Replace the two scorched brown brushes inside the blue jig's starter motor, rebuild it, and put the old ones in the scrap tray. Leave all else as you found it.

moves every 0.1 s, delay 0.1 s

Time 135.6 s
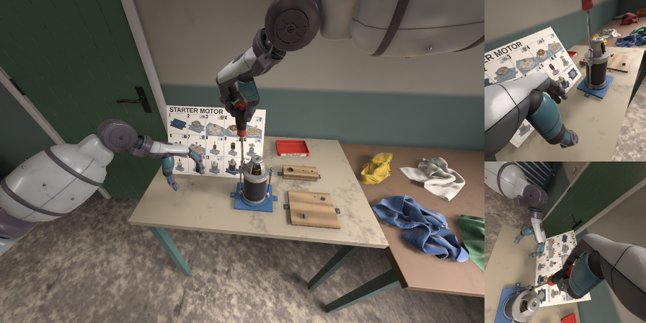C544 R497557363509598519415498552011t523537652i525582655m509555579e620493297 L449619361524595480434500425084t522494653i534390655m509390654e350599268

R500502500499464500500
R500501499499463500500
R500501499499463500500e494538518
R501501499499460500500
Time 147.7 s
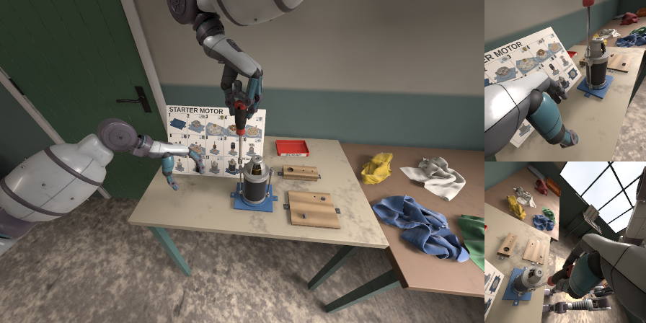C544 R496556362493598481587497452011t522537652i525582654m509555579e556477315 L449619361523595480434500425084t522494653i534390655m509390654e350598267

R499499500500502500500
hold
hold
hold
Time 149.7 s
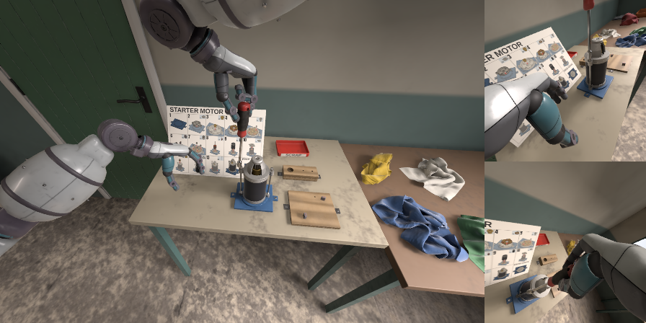C544 R497558363516598487576496565011t519537652i525582655m509555579e563467308 L449619361524595480434501425084t522494653i534390655m509390654e350599268

R501506500500437501500e572515489
R501506499500437501500e573517484
R501506498500440501500e572524484
R502506498500443501500e568531484
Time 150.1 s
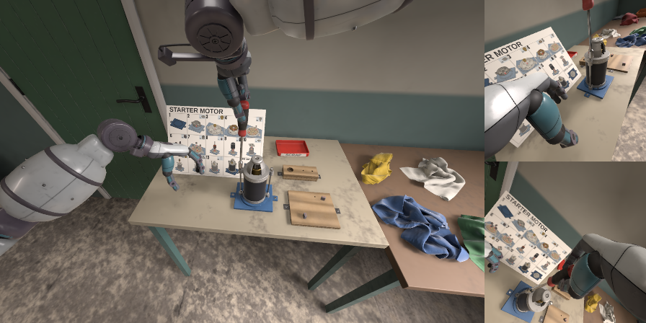C544 R497557363520598504499496600011t519537652i525582655m509555579e590472303 L449619361524595480434501424084t522494653i533390655m509390654e350598268

R502507499500449501500e558532486
R502507500500456501500e547532489
R501507500499460501500e538530492
R501507500499462501500e529531496
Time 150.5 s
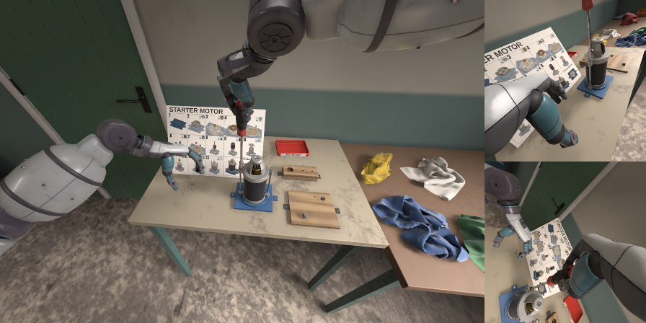C544 R497557363513598516436496577011t520537652i525582654m509555579e612483297 L449619361524595480434501424084t522494653i534390655m509390654e350598268

R502507500499464501500e524532499
R502508500499466501500e518535504
R502508501498466500500e513539509
R502508500498465500500e507542513
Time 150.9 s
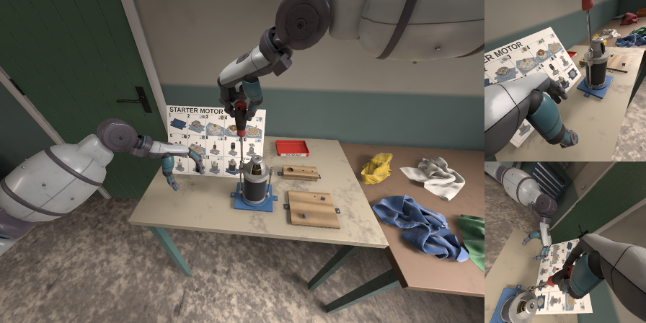C544 R497557362503598520407495538011t520537652i525582654m509555579e622495297 L449619361524595480434500425084t522494653i534390655m509390654e350599268

R501508500498464500500e502543516
R501508500499464499500e495541519
R501509501499462499500e487537522
R501509501498457499500e479537526
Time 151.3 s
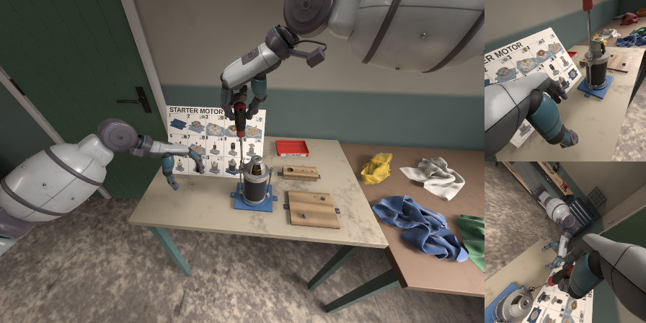C544 R497557362493598519401495489011t520537652i525582654m509555579e624510302 L449619361523595480434500425084t522494653i533390655m509390654e350598268

R501508501498453499500e470532529
R500508501499464499500e473521523
R499508501499482499500e484507512
Re493502505
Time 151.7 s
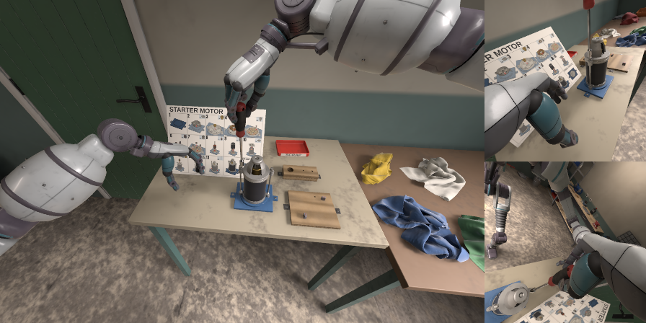C544 R497557361484598513420495440011t520537652i525582654m509555579e615522311 L449619361523595480434500425084t522494653i533390655m509390654e350599267

hold
hold
R500503503
R500495503
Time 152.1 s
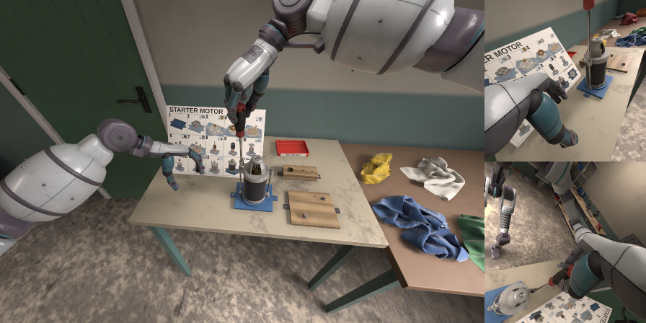C544 R497557361484598512421495439011t520537652i525582654m509555579e613521312 L449619361524595480434500425084t522494653i534390655m509390654e350599268

R500493502
hold
hold
hold
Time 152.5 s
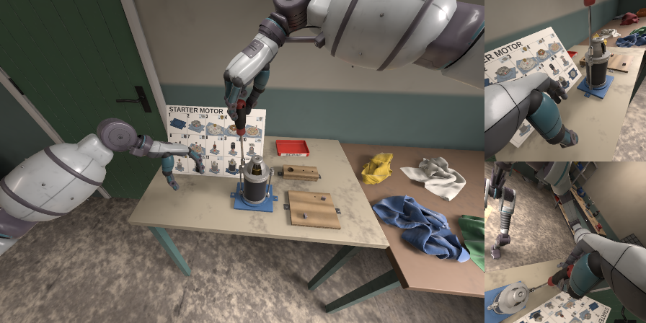C544 R497555361485598512421495439011t520537652i525582654m509555579e613521312 L449619361524595480434500425084t522494653i534390655m509390654e350598267

R499500501500520499500e515490488
R499501502500541499500e527476476
R500498500501548500500
R500497498501543501500e522465473
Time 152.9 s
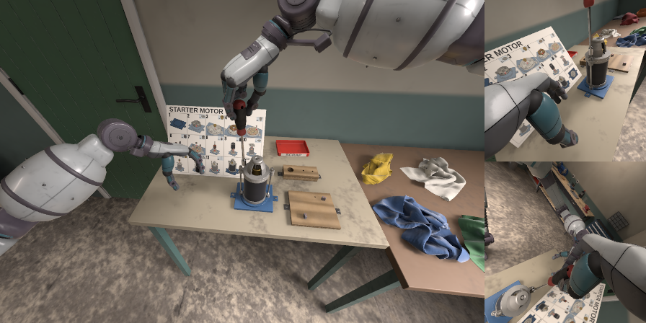C544 R497556362492598515405497470011t520537652i525582654m509555579e618517308 L449619361524595480434500425084t522494653i533390655m509390654e350599267

R499499500501539502500
R498499502501538501500e506457478
R499500503501536501500
R499499501502534500500e491454484
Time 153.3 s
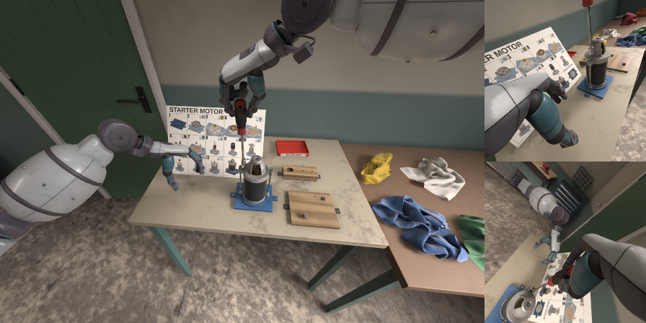C544 R497555362501598518403496525011t520537652i525582654m509555579e623501298 L449619361524595480434500424084t522494653i534390655m509390654e350598267

R500497501502534500500
R500498500502535500500e484471496
R499500501501537500500t506541482e485490507
R499500502501538500500
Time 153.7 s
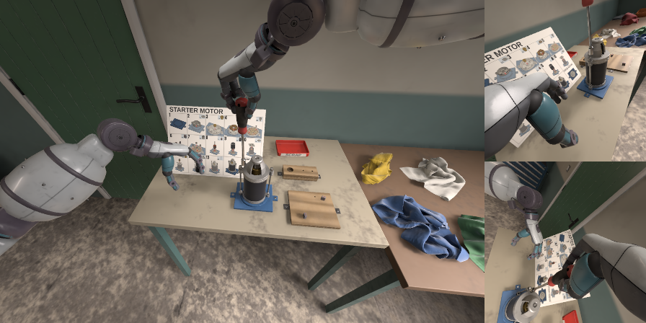C544 R497555363509598516426496567011t520537652i525582654m509555579e619486295 L449619361524595480434500425084t522494653i533390655m509390654e350598268

R499499503501540500500
R499499502501546500500e455470511
R498498501501552499500
R498497501501558498500e431469516
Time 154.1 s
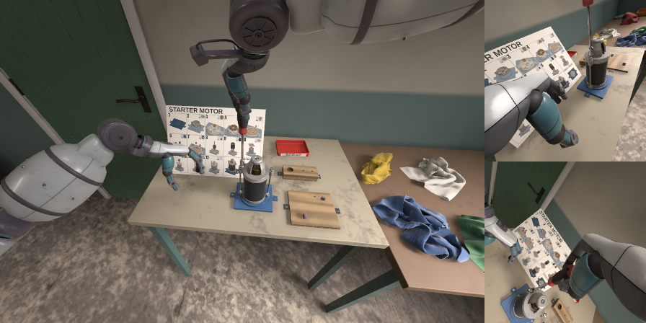C544 R497555363516599506486496599011t520537652i525582654m509555579e601477301 L449619361523595480434500425084t522494653i534390655m509390654e350598268

R498499501501561498500e426475517
R499499502501563498500e427483516
R500500502500563498500
R500500500500563498500e442504517
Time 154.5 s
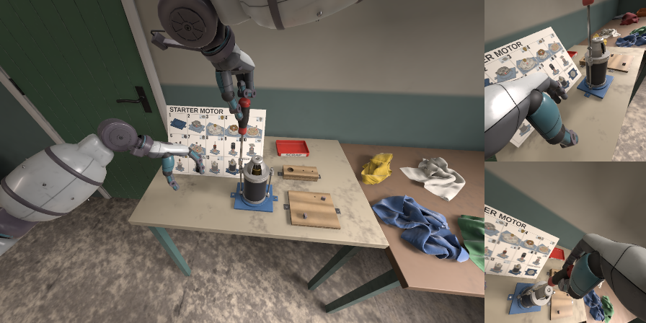C544 R498555363515599493558497581011t520537652i525582654m509555579e581470305 L449619361523595480434500425084t522494653i533390655m509390654e350598268

R500500500500563498500e449507515
R500499500500563498500
R500500500499560499500e471515513
R500500500499549499500
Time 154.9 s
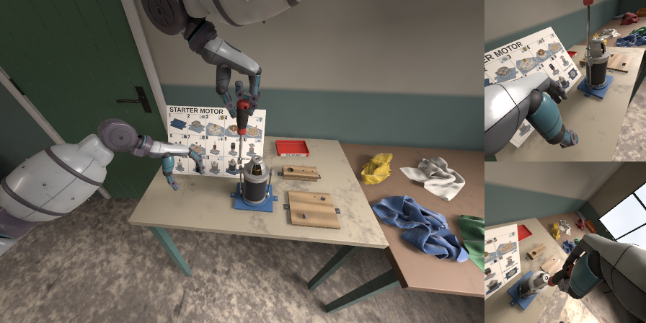C544 R497556363504598483600497507011t520537652i525582654m509555579e561474312 L449619361523595480434500425084t522494653i533390655m509390654e350598268

R500499500499538499500
R500499499499531499500
R500500499499528500500e489493496
R500500500500520500500e483482490
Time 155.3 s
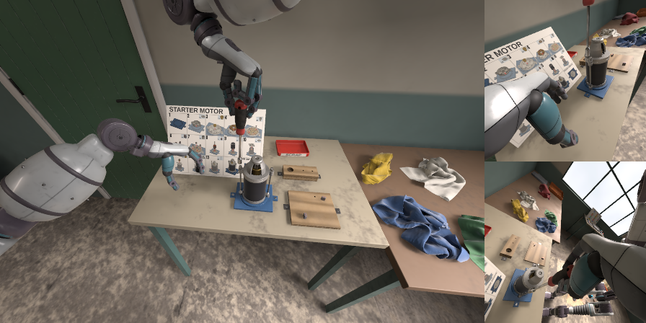C544 R496556362496598482589496455011t520537652i525582654m509555579e557478315 L449619361523595480434500425084t522494653i533390655m509390654e350598267

hold
R499499499500502500500
hold
hold
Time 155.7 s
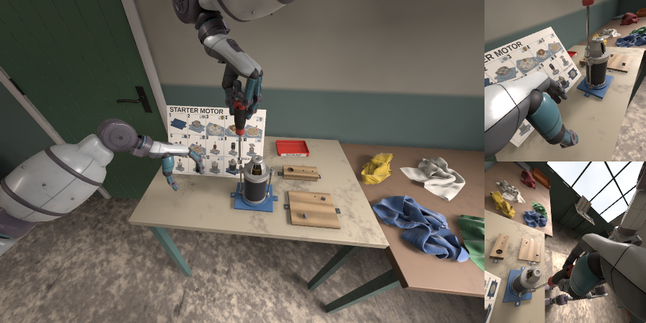C544 R496556362493598483583496444011t520537652i525582654m509555579e553474313 L449619361524595480434500425084t522494653i533390655m509390654e350598268

hold
hold
hold
hold
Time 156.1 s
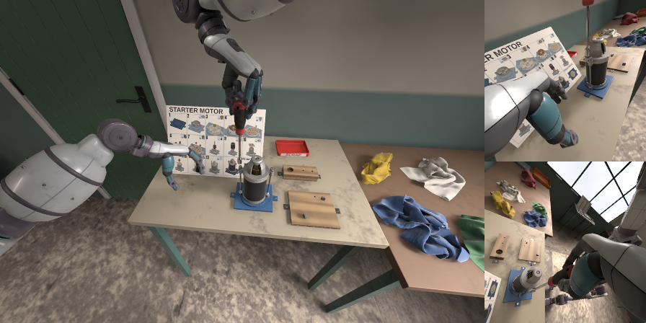C544 R496556362493598483583496444011t520537652i525582654m509555579e553474312 L449619361524595480434500425084t522494653i534390655m509390654e350598267

R500502499503500500500e498492495
R501505499505500501500e496485490
R500507498505500501500e496488492
R500508498502496500500e497496497 L500500499
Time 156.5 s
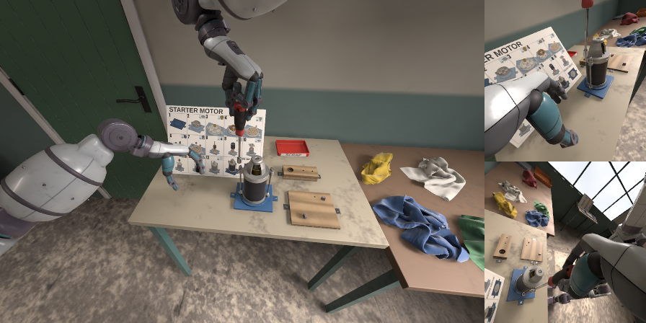C544 R496557362492599487583499444011t520537652i525582654m509555579e552471310 L449619361524595480434500425084t522494653i533390655m509390654e350598267

R500505500501476500500e499495497
R501502502500454500500e504489492
R501499501500441500500
R501499499500438499500e521484486
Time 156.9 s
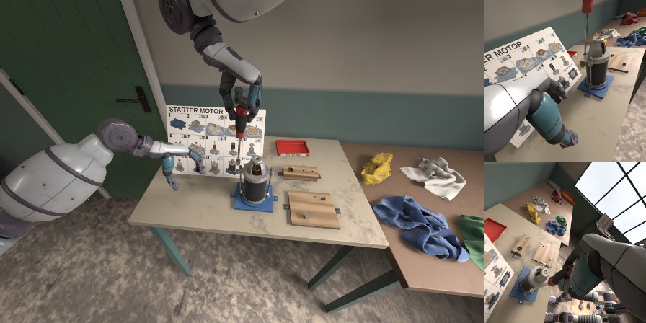C544 R497560362499599485600500493011t520537652i525582654m509555579e554467307 L449619361524595480434500425084t522494653i534390655m509390654e350598267

R501498499501438500500e539494492
R501499499501439500500e559515503
R502500501500439500500
R502501502500438501500
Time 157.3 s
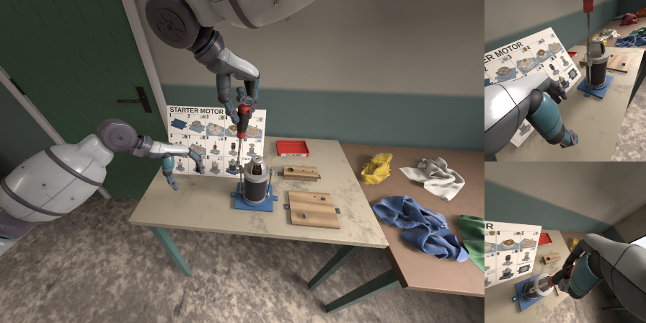C544 R498559363511599490570499571011t520537652i525582654m509555579e573469307 L449619361524595480434500424084t522494653i533390655m509390654e350599267

R500499501500437501500e567512486
R500500498500438501500
R500500498500441501500e567525485
R501501499500445501500
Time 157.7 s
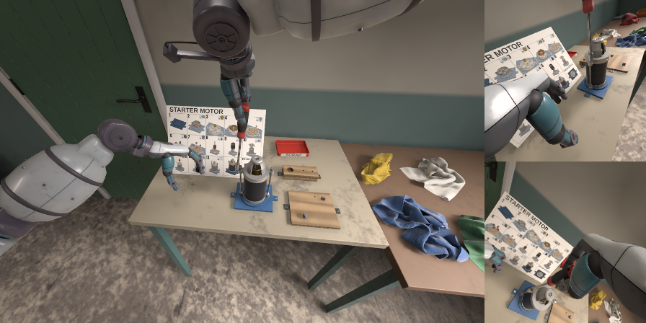C544 R497559363515599500501500600011t520537652i525582655m509555579e593473303 L449619361524595480434501424084t522494653i533390655m509390654e350599268

R501500500500450502500e552530487
R501501500500456502500
R500499500500460502500
R500500499499462501500
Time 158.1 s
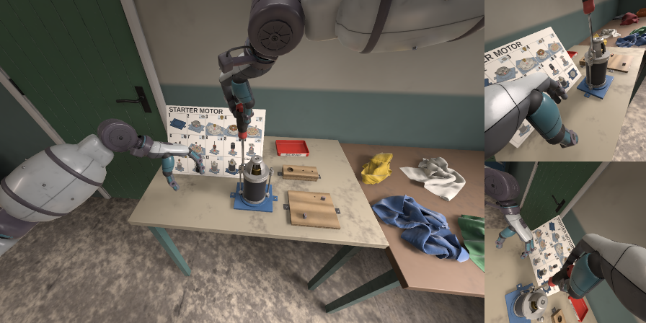C544 R497559363511599510433499575011t520537652i525582655m509555579e616488298 L449619361524595480434500424084t522494653i533390655m509390654e350598267

R500500499499463501500e520531501
R501501499499464501500
R501500500499464501500
R500500500499463501500
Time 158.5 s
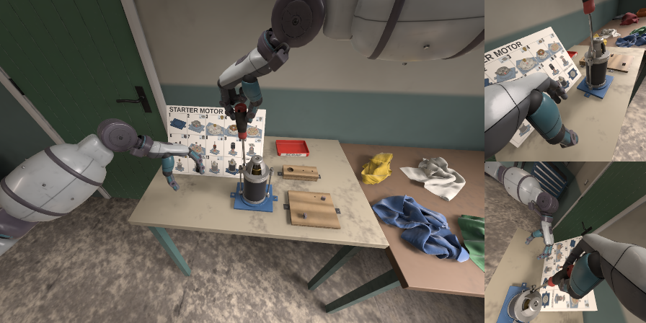C544 R497559362505599514408499538011t520537652i525582655m509555579e621497298 L449619361524595480434500425084t522494653i533390655m509390654e350598267

R500500499499462501500e498538516
R500501499499461500500
R501500499499458500500e483533522
R501502498498453499500
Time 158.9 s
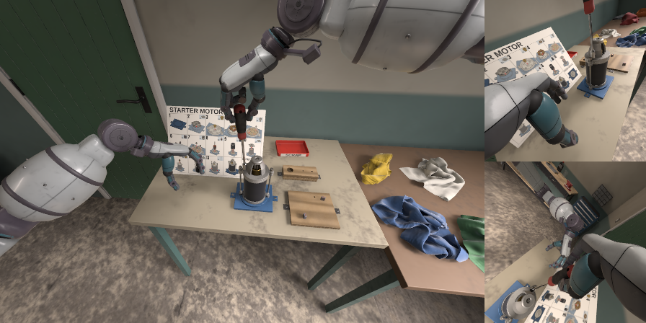C544 R497559362496599515402499478011t520537652i525582654m509555579e619516307 L449620361523595480434500425084t522494653i534390655m509390654e350599268

R501500499498454500500e470522525
R499500499499470500500
R500500499499488499500
hold
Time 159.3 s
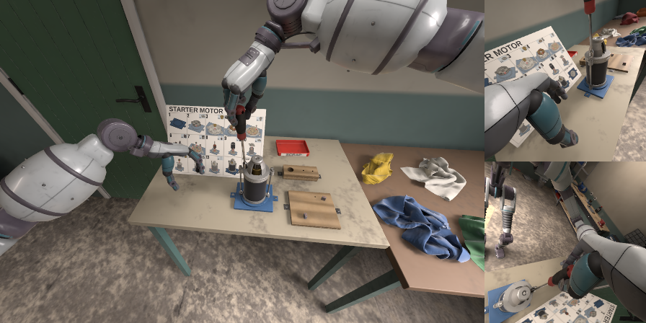C544 R497559361490599511421499439011t520537652i525582654m509555579e611521313 L449619361524595480434500425084t522494653i533390655m509390654e350598267

R501498499
R500498500
R500492501
R500486501
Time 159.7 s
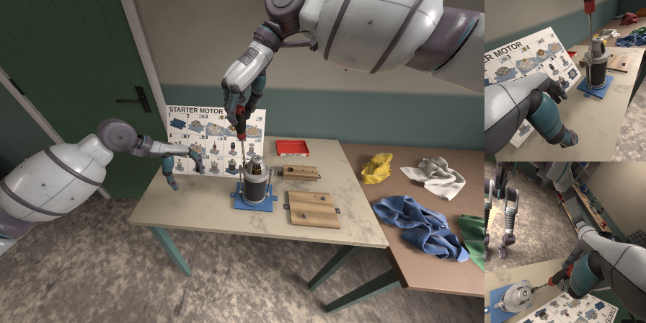C544 R497558361490599511421499439011t520537652i525582654m509555579e611521313 L449619361524595480434500425084t522494653i534390655m509390654e350598267

R500488500
hold
hold
hold
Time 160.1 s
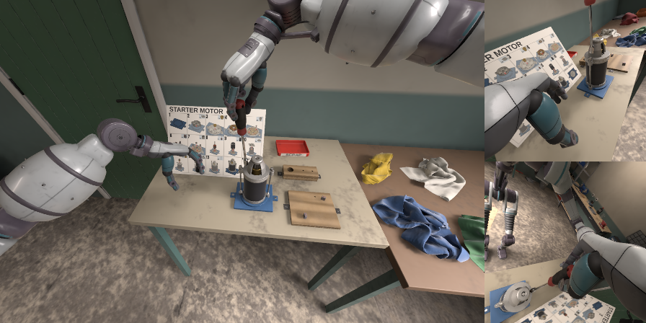C544 R497555361490599511421499439011t520537652i525582654m509555579e610520314 L449619361524595480434500425084t522494653i533390655m509390654e350598268

R501499501501522505500e524497484
R501498500503544510500
R503496498503549509500e547483462
R502496496502541506500e530472470
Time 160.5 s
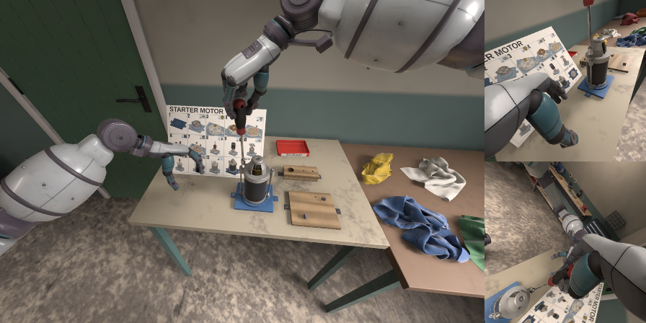C544 R497555362489598516404494473011t520537652i525582654m509555579e619519307 L449619361524595480434500424084t522494653i533390655m509390654e351598267

R498497499502536503500e516462475
R496500501501534501500
R497500501501533500500
R499498500501533501500
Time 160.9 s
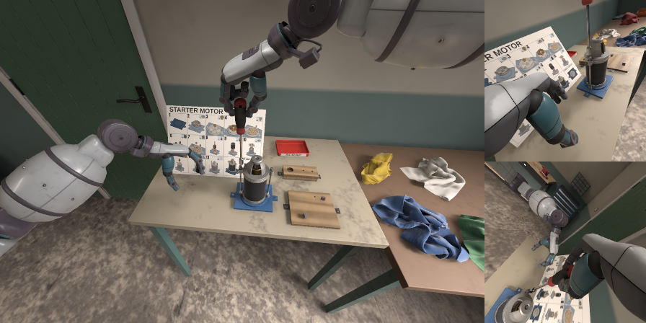C544 R497555362498598521404492528011t520537652i525582655m509555579e626501296 L449619361524595480434500424084t522494653i533390655m509390654e351598267

R500498499502533501500
R499499499501534500500e488489505
R497499500501537500500e484507517
R496500502501540500500e475504522
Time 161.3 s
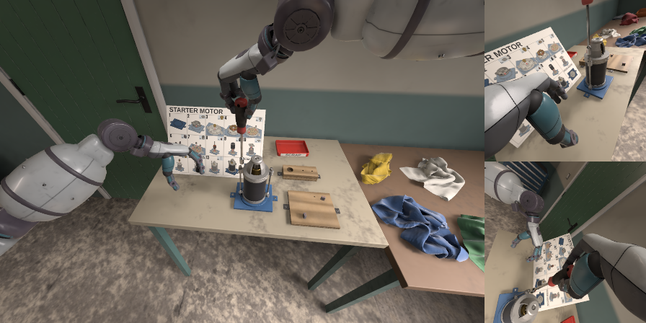C544 R497555362507598520428491569011t520537652i525582655m509555579e621496298 L449619361523595480434500425084t522494653i533390655m509390654e350599268

R497499503502544499500e461484521
R496498502501550499500e447469521
R496498501501555499500e435468523
R496498502502559499500e426472524
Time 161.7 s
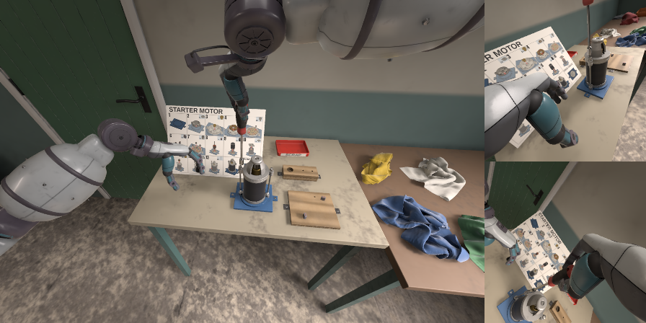C544 R496555362516598512477492597011t520537652i525582654m509555579e609490304 L449619361523595480434500425084t522494653i533390655m509390654e350598268

R497500503501562498500e421478523
R498500505501563498500e420473514
R499500504500563498500e420468504
R500497503500563498500e428477502
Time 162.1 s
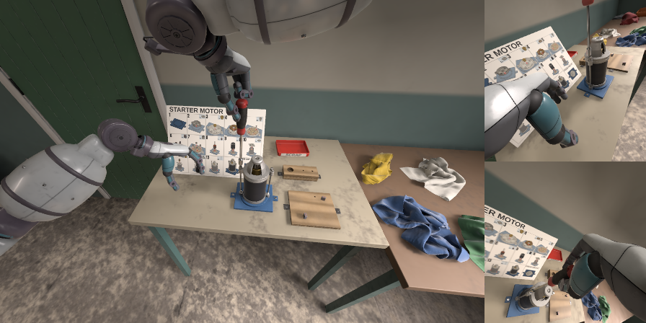C544 R496556362520598495559492581011t520537652i525582654m509555579e581480312 L449619361523595480434500425084t522494653i533390655m509390654e350598267

R500497502500563498500
R501500503500563498500e454505508
R503501504499563498500e456495500
R503499503500563499500e462490496
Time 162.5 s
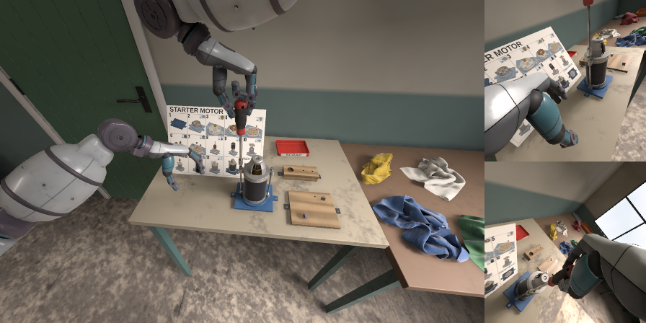C544 R496556363507598479600492495011t520537652i525582655m509555579e554476313 L449619361523595480434500425084t522494653i533390655m509390654e350598267

R501498501500557499500e480498499
R501498500500536499500
hold
hold
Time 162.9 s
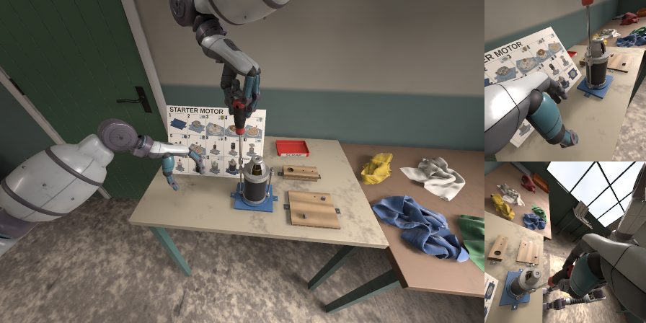C544 R496556363496598479583491444011t520537652i525582655m509555579e549476314 L449619361524595480434500425084t522494653i533390655m509390654e350599267

hold
hold
hold
hold
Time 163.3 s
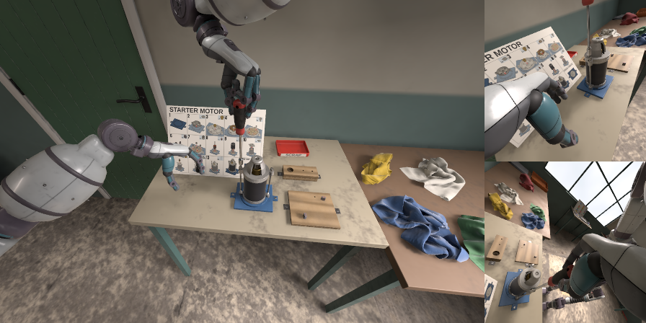C544 R496556363496598478583491445011t520537652i525582655m509555579e549476314 L449619361524595480434500425084t522494653i533390655m509390654e350599267

hold
hold
R500502500500500501500
R501505500
R501508500
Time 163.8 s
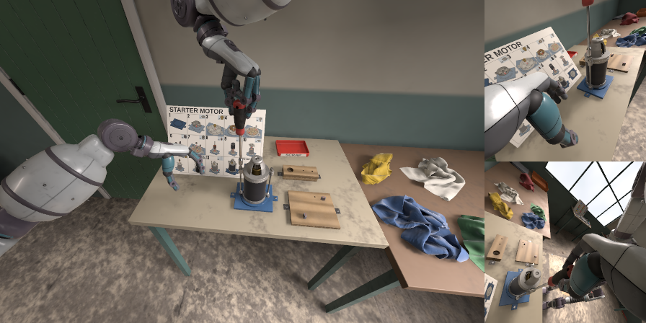C544 R496556364496598478583491445011t520537652i525582655m509555579e549476314 L449619361524595480434500425084t522494653i533390655m509390654e350599267

R501509500500496501500
R499506500500476500500e497496497
R498505499500454500500e497487491
R496505498500440499500e503481487
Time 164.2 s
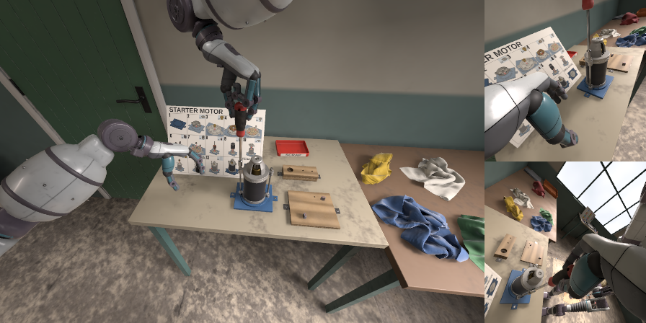C544 R496558364502598478596492473011t519537652i525582654m509555579e549474313 L449619361523595480434500425084t522494653i533390655m509390654e350599268

R497505497500437499500e516478485
R499505497500437500500e529479484
R500505497500437500500e539481483
R501505497501437500500e551485482
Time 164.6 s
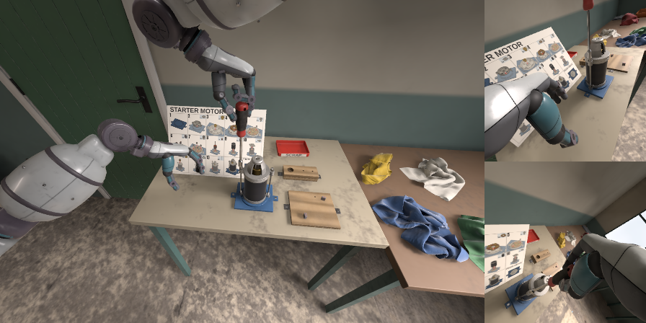C544 R496558363517598485588492547011t518537652i525582654m509555579e555467308 L449619361524595480434501425084t522494653i533390655m509390654e351598268

R501505497501437501500e562492482
R501505496500437501500e573502483
R502505497500437501500e580514484
R503505497500439501500e582523484
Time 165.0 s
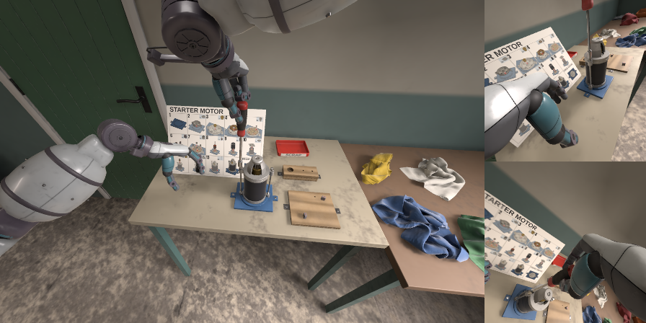C544 R496558363521598506509492599011t518538652i525582655m509555579e585465300 L449619361524595480434501424084t522494653i533390655m509390654e350599268

R504506497500441501500e579531484
R504506498500449501500e566533486
R503506499500458501500e550530489
R502506500499464501500e538527492
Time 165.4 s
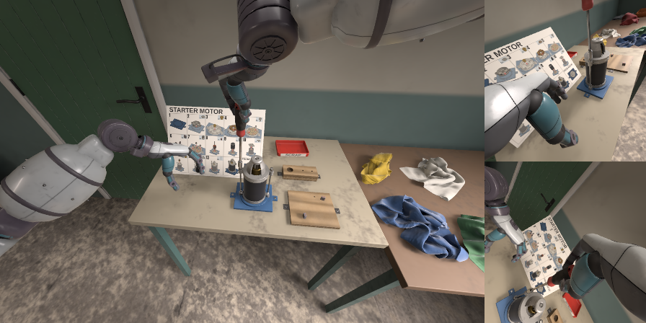C544 R496557362511598519442491581011t518538652i525582655m509555579e610475294 L449619361524595480434500424084t522494653i533390655m509390654e350599268

R501507500498466501500e530525495
R502507501499468501500e526529499
R503507501499469501500t510540483e526545507
R503507501499470500500e523554513
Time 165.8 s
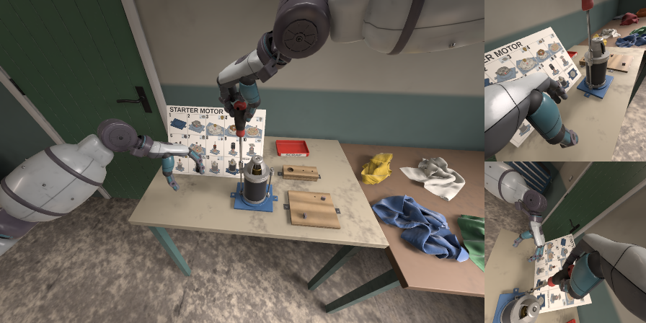C544 R496557362503598522415491552011t518537652i525582655m509555579e619482292 L449619361524595480434500424084t522494653i533390655m509390654e350599268

R503507501498470500500e517552514
R502508501498468500500e509547515
R501508501499466500500e502547518
R500508501499466500500t507540483e496545520
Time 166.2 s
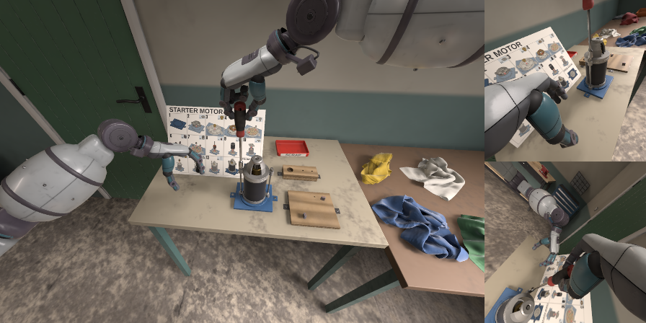C544 R497557362494598521401491512011t520537652i525582654m509555579e625502297 L449619361523595480434500425084t522494653i533390655m509390654e350599268

R501508501498464500500e488542523
R501508502498458499500e477537528
R500508502498453499500e466530532
R499508502498464500500
